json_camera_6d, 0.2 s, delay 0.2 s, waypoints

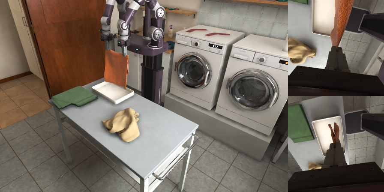R -310 -406 1665, -2 84 53, 66 -39 64, 4. L -155 -332 1553, -1 85 53, 66 -39 64, 4. Base. Camera 1727, 2 -84 -54
{"right": {"position": [-0.310, -0.406, 1.665], "rotation": [-0.748, -0.369, 0.552, 0.664, -0.388, 0.640], "gripper": 0.004}, "left": {"position": [-0.155, -0.332, 1.553], "rotation": [-0.749, -0.359, 0.556, 0.662, -0.393, 0.638], "gripper": 0.004}, "base": [0.000, 0.000, 0.000]}

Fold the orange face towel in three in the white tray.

{"right": {"position": [-0.308, -0.408, 1.666], "rotation": [-0.751, -0.367, 0.549, 0.660, -0.392, 0.640], "gripper": 0.000}, "left": {"position": [-0.153, -0.334, 1.555], "rotation": [-0.750, -0.366, 0.551, 0.661, -0.396, 0.638], "gripper": 0.000}, "base": [0.000, 0.000, 0.000]}
